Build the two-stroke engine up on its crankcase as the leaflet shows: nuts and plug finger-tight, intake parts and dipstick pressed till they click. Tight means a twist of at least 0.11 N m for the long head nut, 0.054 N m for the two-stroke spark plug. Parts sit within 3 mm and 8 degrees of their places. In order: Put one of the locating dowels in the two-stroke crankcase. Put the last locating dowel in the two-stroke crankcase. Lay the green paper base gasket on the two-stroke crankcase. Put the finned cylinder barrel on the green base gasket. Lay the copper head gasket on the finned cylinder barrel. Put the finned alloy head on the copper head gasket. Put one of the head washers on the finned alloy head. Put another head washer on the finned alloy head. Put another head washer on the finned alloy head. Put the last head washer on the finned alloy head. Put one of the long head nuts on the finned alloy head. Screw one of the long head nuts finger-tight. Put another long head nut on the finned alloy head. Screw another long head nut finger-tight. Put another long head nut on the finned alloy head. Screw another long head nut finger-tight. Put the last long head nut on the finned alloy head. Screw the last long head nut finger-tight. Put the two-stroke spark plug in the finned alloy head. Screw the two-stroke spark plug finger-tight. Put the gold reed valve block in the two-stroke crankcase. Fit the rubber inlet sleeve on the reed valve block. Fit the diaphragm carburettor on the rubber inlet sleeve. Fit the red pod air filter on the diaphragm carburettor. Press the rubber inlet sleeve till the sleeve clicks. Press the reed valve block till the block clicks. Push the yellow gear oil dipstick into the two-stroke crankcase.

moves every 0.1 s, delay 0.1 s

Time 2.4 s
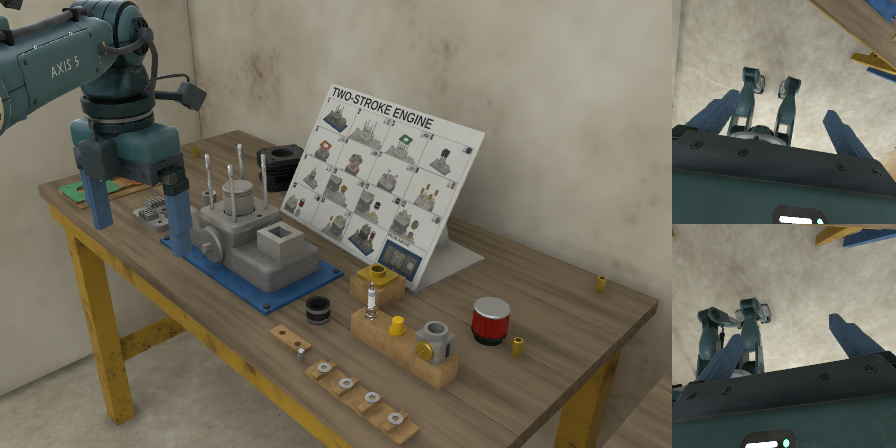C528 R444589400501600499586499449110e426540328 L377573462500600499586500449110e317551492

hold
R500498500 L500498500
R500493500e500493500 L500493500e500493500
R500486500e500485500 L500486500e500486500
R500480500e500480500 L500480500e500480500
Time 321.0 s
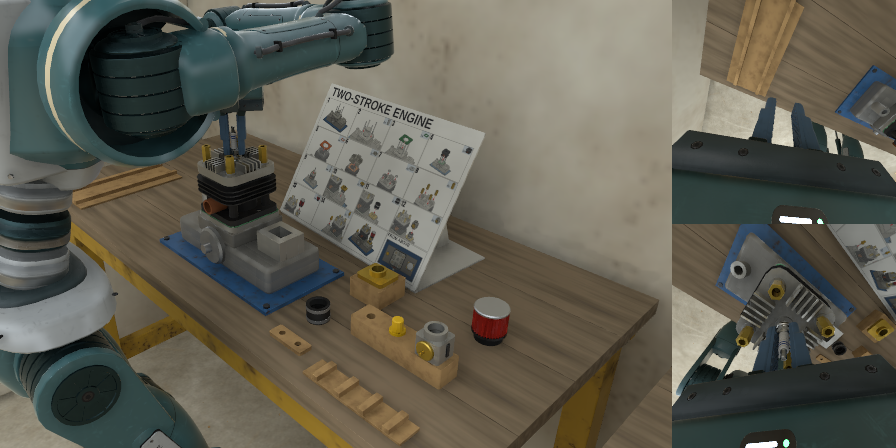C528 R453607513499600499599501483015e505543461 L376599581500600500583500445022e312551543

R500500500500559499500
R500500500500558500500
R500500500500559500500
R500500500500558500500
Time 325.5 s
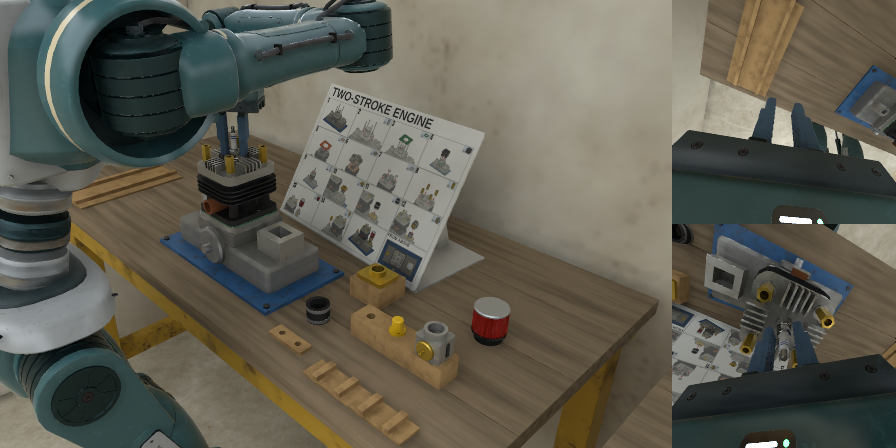C528 R453608513501600500400501508024e505546461 L376599581500600500583500445022e312550543

R500500500500494500500
R500500500500499500500
hold
hold
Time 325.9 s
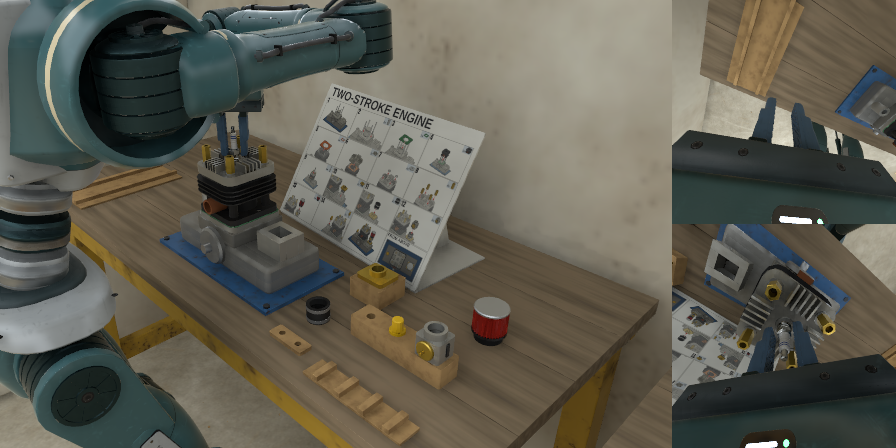C528 R453608513500600500400500502016e505547461 L376599581500600500583500445022e312550543

hold
hold
R500500500500502500500
R500500500500512500500
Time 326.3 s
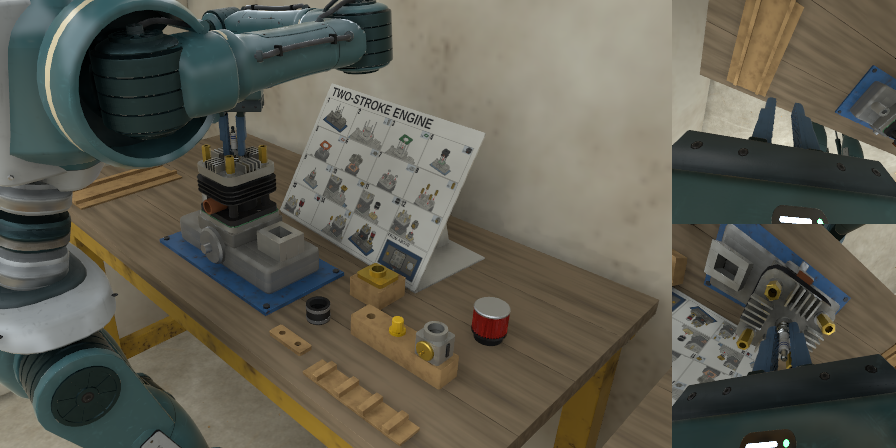C528 R453608513500600500400500503015e505547461 L376599581500600500583500445022e312550543

R500500500500525500500
R500500500500541500500e500498500
R500500500500553500500
R500500500500557500500
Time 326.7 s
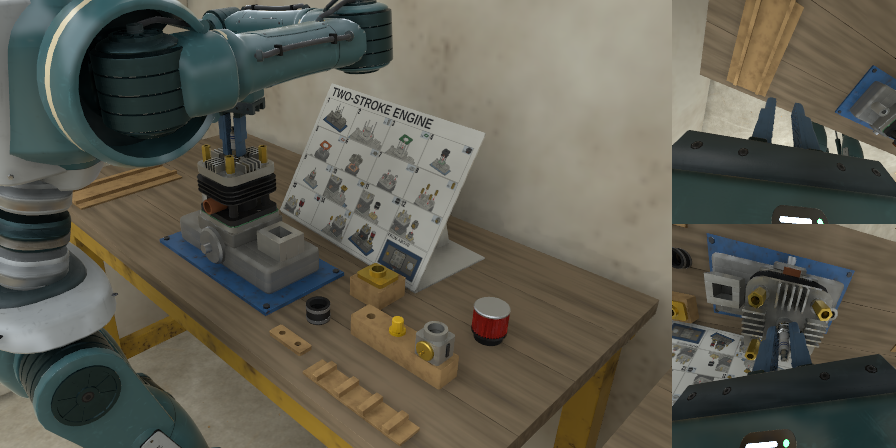C528 R453608513500600500417500555015e505546461 L376599581500600500583500445022e312550543

R500500500500559500500e499498501
R500500500499558500500
R500500500499559500500
R500500500500559500500e499498501
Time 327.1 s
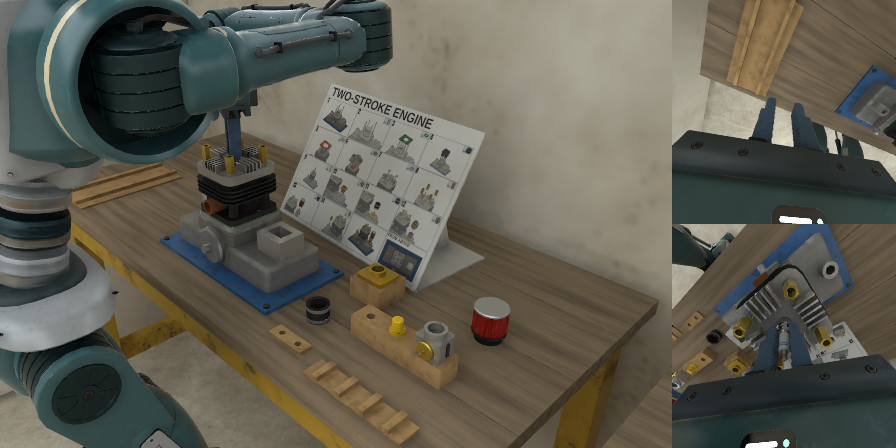C528 R453608513500600500489500599015e505546461 L376599581500600500583500445022e312550543

R500500500500558500500 Le500504500
R500500500499559500500e499497501
R500500500499559500500
R500500500499559500500
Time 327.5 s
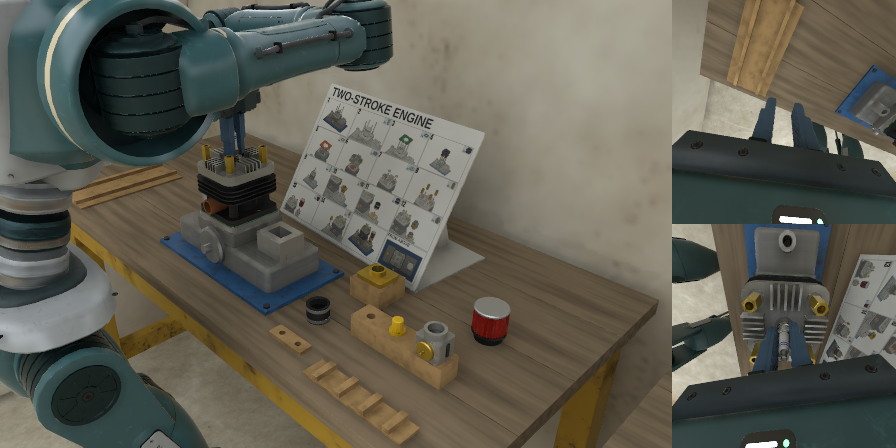C528 R453608513500600500569500573015e505545461 L376598581500600500583500445022e312549543

R500500500499559500500e499497500
R500500499500559500500 Le500504500
R500500499500559500500
R500500499499559500500
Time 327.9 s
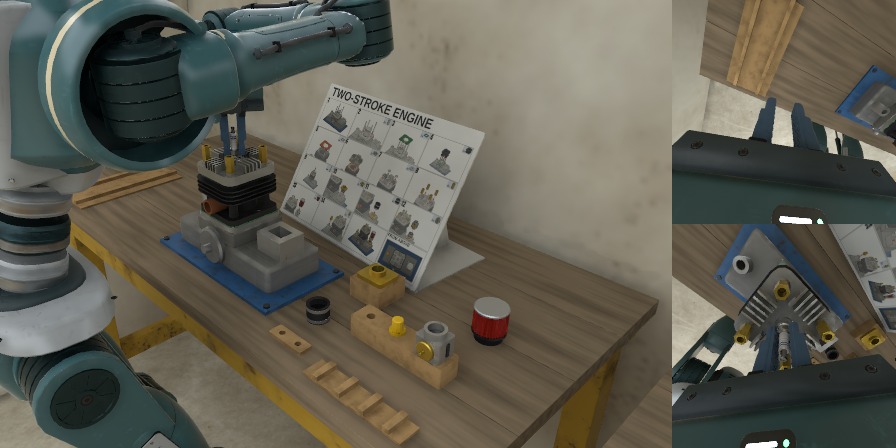C528 R453608513500600500600500494015e505543461 L376598581500600500583499445022e312550543

R500500499499559500500
R500500500499558500500
R500500500500558500500
R500500500500560500500e500498500
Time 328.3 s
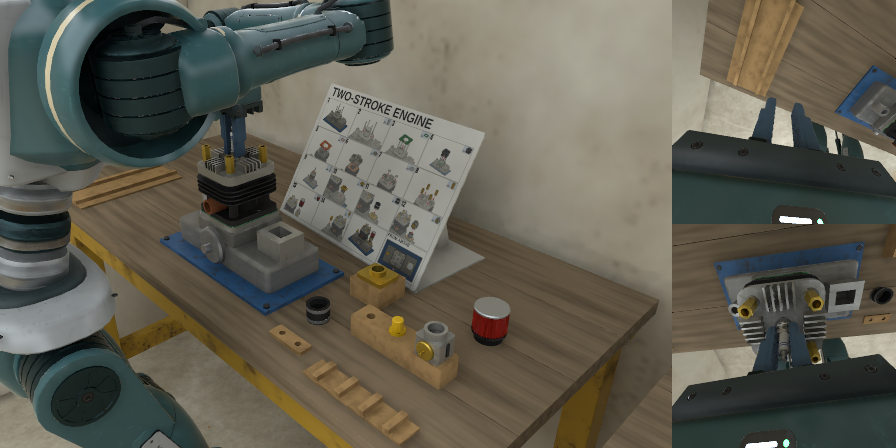C528 R453608513500600500560500420015e505544461 L376599581500600500583500445022e312550543

R500500500500559500500
R500500500500559500500e498494501
R500500500500557500500
R500500500500546500500
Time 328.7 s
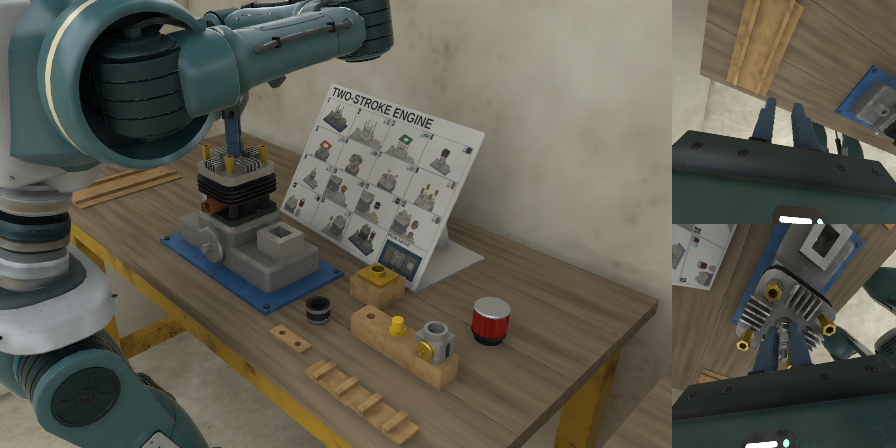C528 R453608513500600500478500402015e505542461 L376599581500600500583500445022e312551543

R500500500500534500500
R500500500499518500500
R500500500499506500500
R500500500500501500500
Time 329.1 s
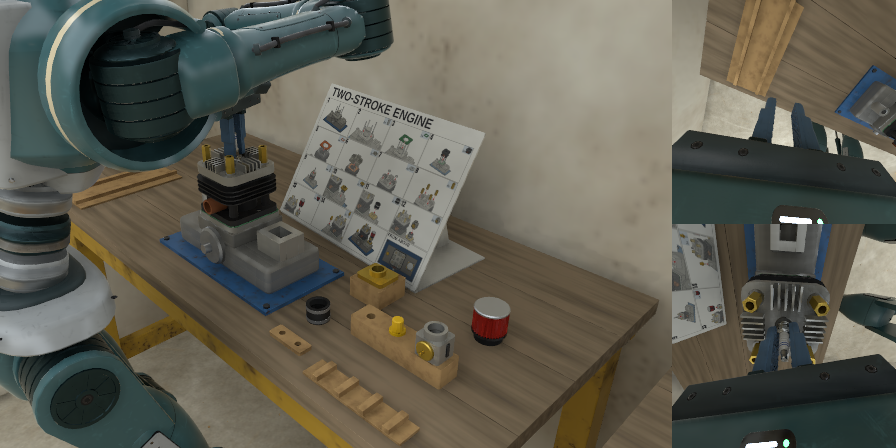C528 R453608513500600500448500414015e505542461 L376599581500600500583500445022e312551543

hold
hold
R500500500500500500514
R500500500500500500509
hold
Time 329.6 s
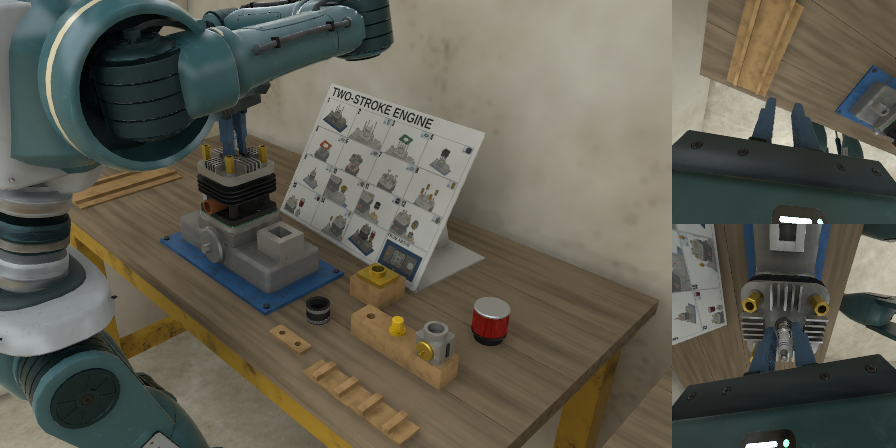C528 R453608513500600500448500414024e505542461 L376599581500600500583500445022e312551543

hold
R500500500500498500500
R500500500500488500500
R500500500500475500500
R500500500500459500500
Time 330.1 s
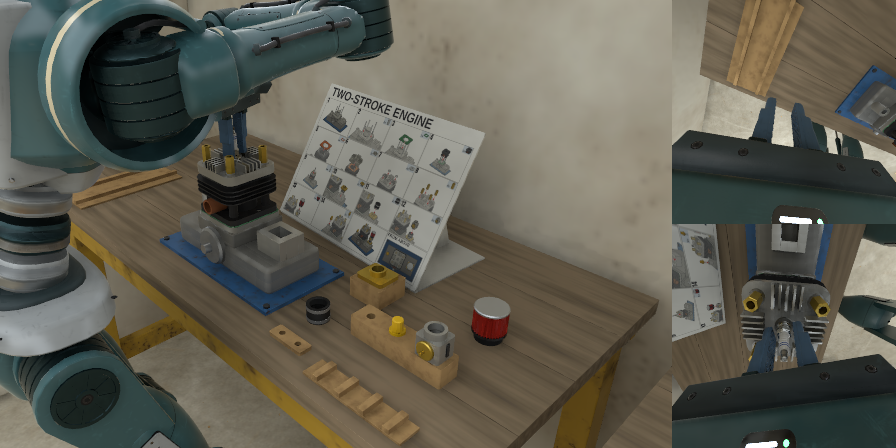C528 R453608513500600500459500409024e505543461 L376599581500600500583500445022e312551543

R500500500500448500500e500500500
R500500500500443500500
R500500500500441500500
R500500500500440500500
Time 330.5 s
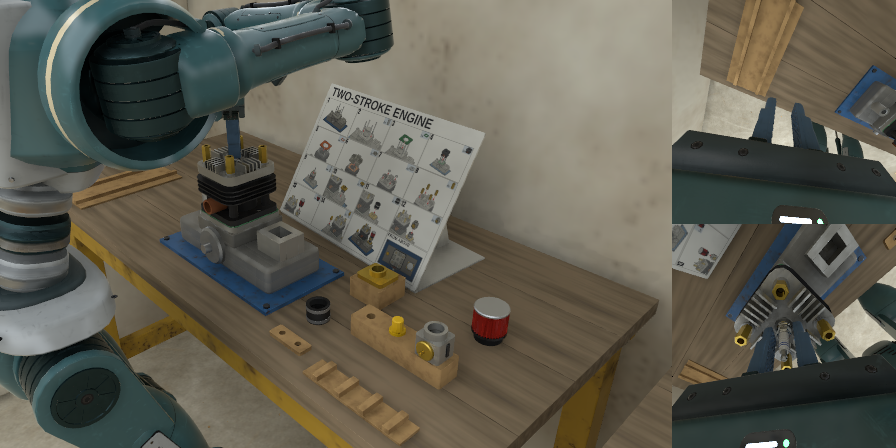C528 R453608513500600500534500406024e505544461 L376599581500600500583500445022e312551543

R500500500500442500500e500499500
R500500500500442500500
R500500500500441500500
R500500500500441500500
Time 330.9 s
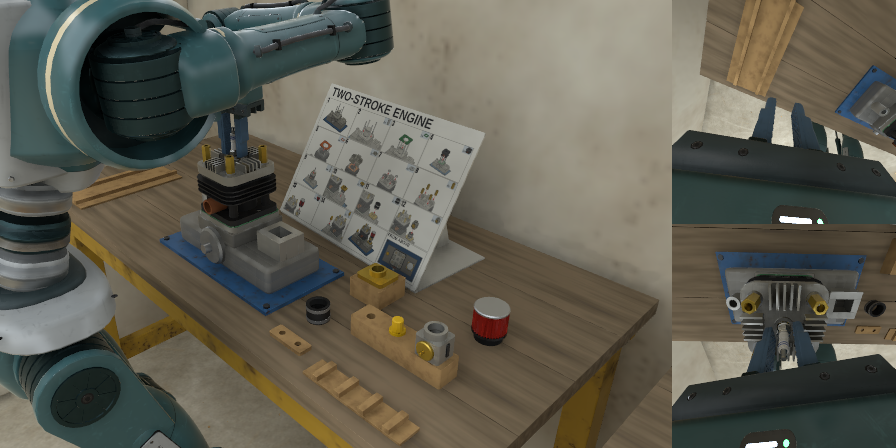C528 R453608513500600500594500466024e505544461 L376599581500600500583500445022e312551543

R500500500500441500500e500501500
R500500500500442500500
R500500500500442500500
R500500500500441500500e500501500
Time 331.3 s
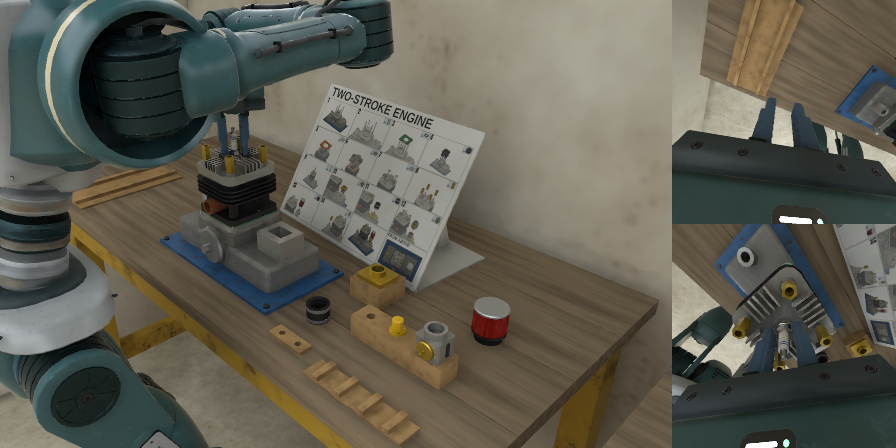C528 R453608513500600500587500550024e505545461 L376599581500600500583500445022e312551543

R500500500500441500500
R500500500500441500500
R500500500500442500500e499500501
R500500500500442500500
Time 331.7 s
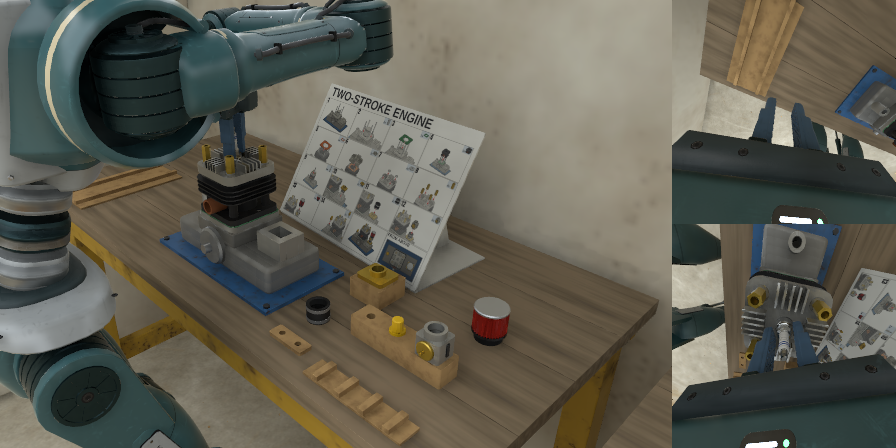C528 R453608513500600500518500598024e505546461 L376599581500600500583500445022e312550543

R500500500500441500500
R500500500500441500500
R500500500500441500500e500500500
R500500500500440500500
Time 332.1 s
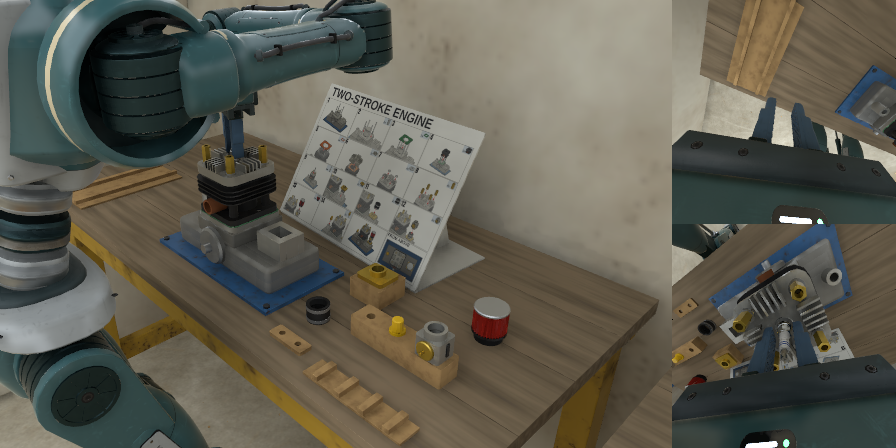C528 R453608513500600499436501577024e505546461 L376599581500600500583500445022e312550543

R500500500500443500500
R500500500500454501500e500500500
R500500500500467501476
R500500500501482500500
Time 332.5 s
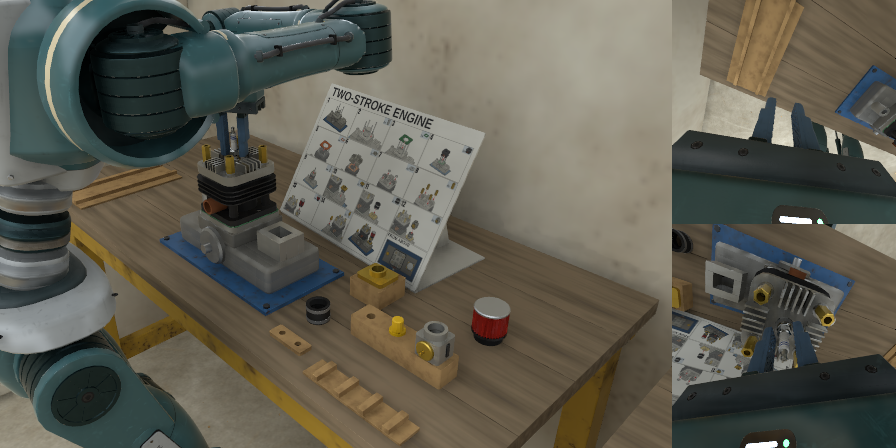C528 R453608513500600499400500508020e505546461 L376599581500600500583500445022e312550543

hold
R500500500500499500500
R500500500500502500500
R500500500500512500500
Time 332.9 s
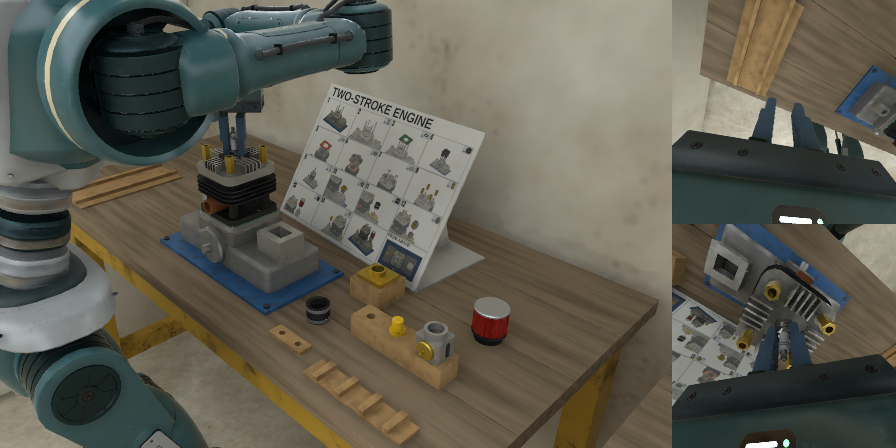C528 R453608513501600500400501503015e505547461 L376599581500600500583500445022e312550543

R500500500500525500500
R500500500500541500500e500499500
R500500500500552500500
R500500500499557500500e499497501 Le500500501
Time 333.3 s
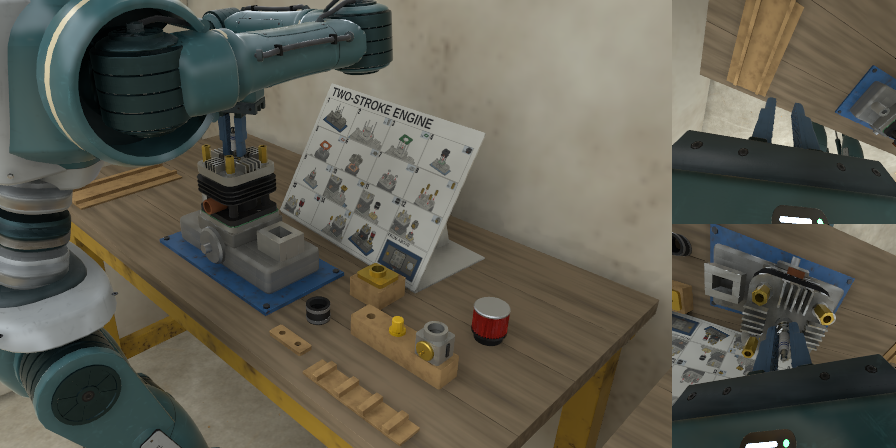C528 R453608513500600500411500546015e505547461 L376599581500600500583500445022e312550543

R500500500499559500500
R500500500500559500500
R500500500500559500500e500499500
R500500500499559500500
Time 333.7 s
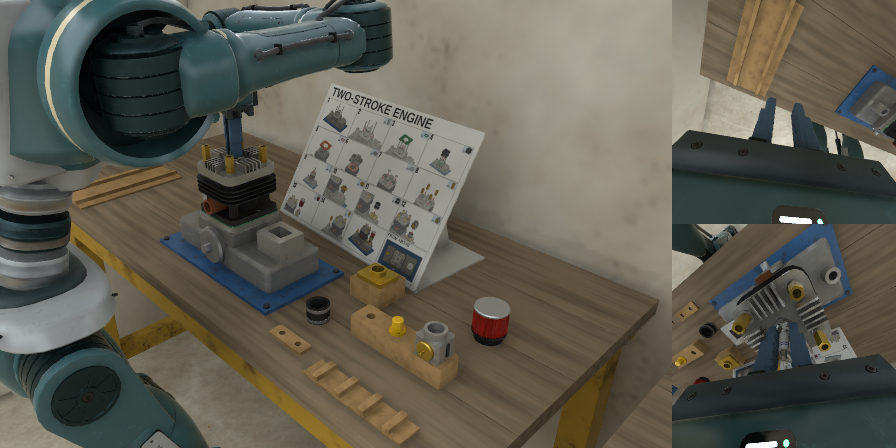C528 R453608513500600500477500597015e505546461 L376599581500600500583500445022e312550543

R500500500499559500500
R500500500499558500500e499498501
R500500500499558500500 Le501504500
R500500500499559500500
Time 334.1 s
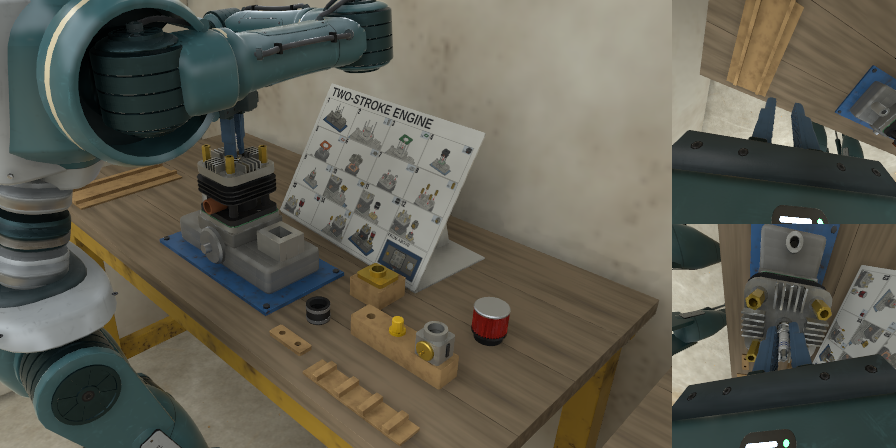C528 R453608513500600500560500580015e505545461 L376599581500600500583500445022e312550543

R500500500500559500500e500498500
R500500500500559500500
R500500499499558500500e499497501
R500500500499559500500
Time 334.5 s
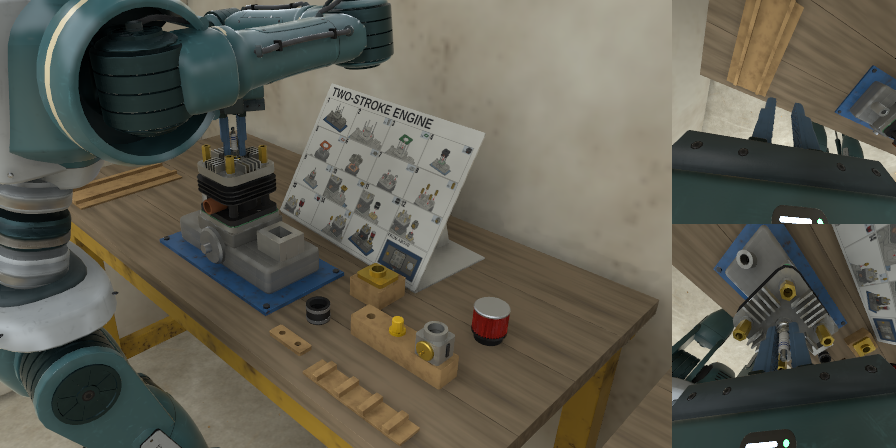C528 R453608513500600500600500505015e505545461 L376599581500600500583500445022e312550543

R500500500499559500500
R500500500500559500500e499496500
R500500500500559500500 Le500504500
R500500500500559500500
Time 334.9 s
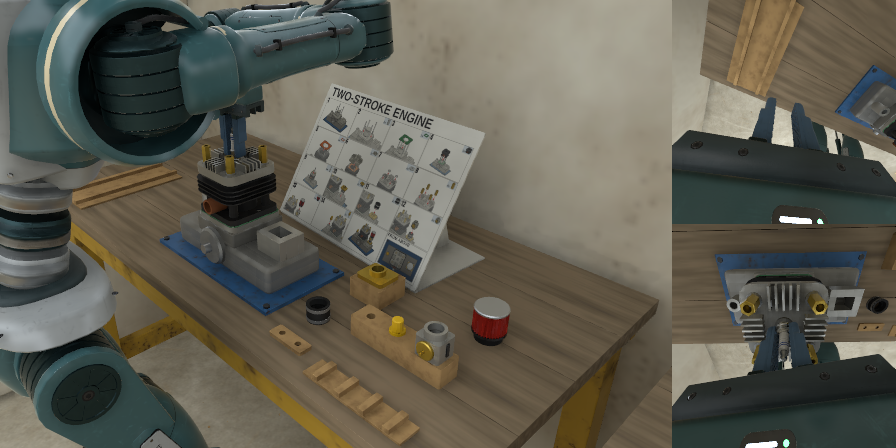C528 R453608513500600500568500426015e505543461 L376599581500600500583500445022e312551543

R500500500500558500500
R500500500500559500500
R500500500500557500500
R500500500499547500500
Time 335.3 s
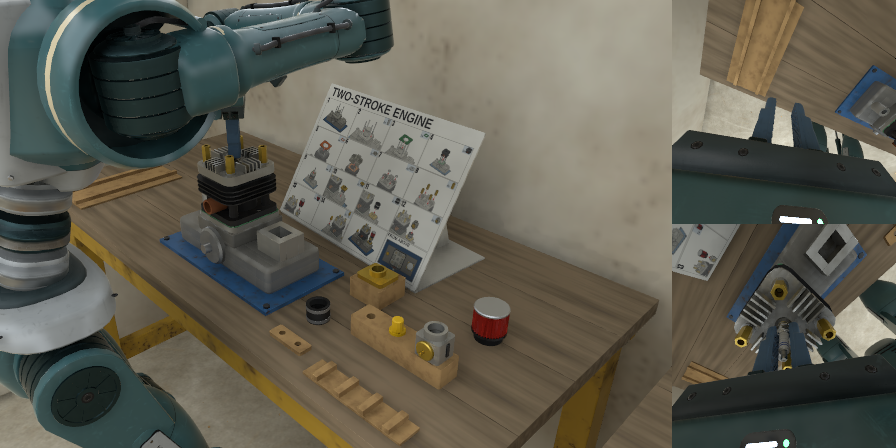C528 R453608513500600500489500401015e505543461 L376599581500600500583500445022e312550543

R500500500500535500500
R500500500500518500500
R500500500500506500500
hold
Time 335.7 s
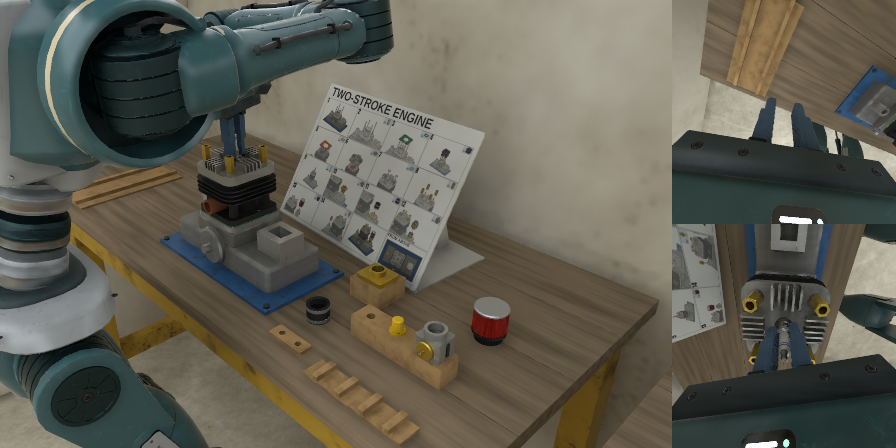C528 R453608513500600500448500414015e505543461 L376599581500600500583500445022e312550543

hold
R500500500500500500514
R500500500500500500509
hold
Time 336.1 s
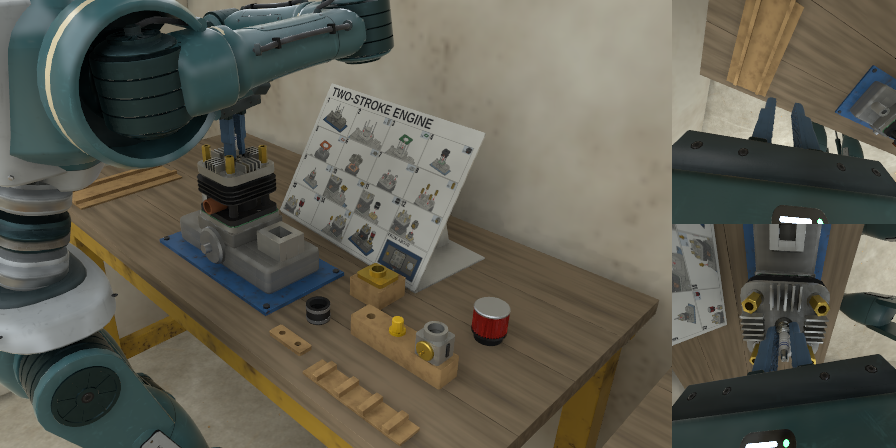C528 R453608513500600500448500414024e505543461 L376599581500600500583500445022e312550543

hold
R500500500500498500500
R500500500500488500500e499498501
R500500500500476500500
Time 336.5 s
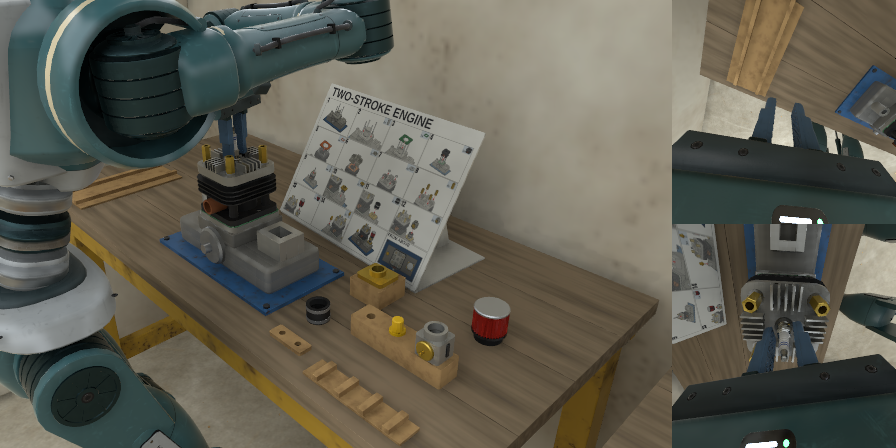C528 R453608513500600500455500411024e505543461 L376599581500600500583500445022e312550543

R500500500500461500500
R500500500500450500500
R500500500500446500500e500500500
R500500500500444500500
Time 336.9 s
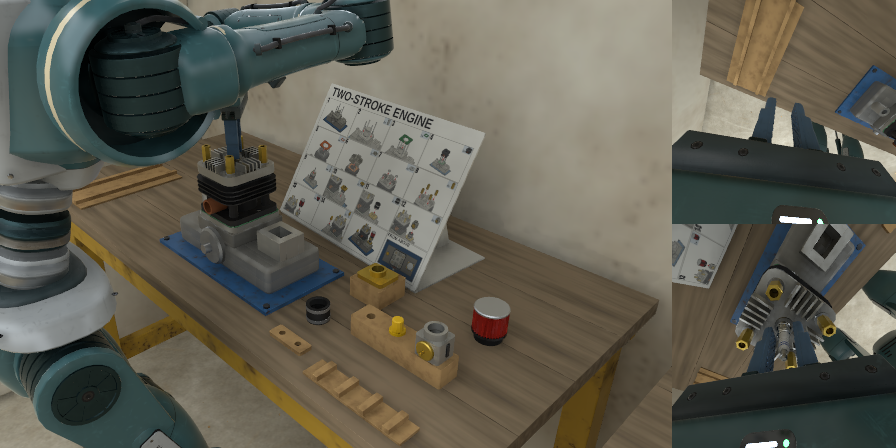C528 R453608513500600500520500402024e505544461 L376599581500600500583500445022e312550543

R500500500500443500500
R500500500500443500500
R500500500500443500500e500501500
R500500500500443500500
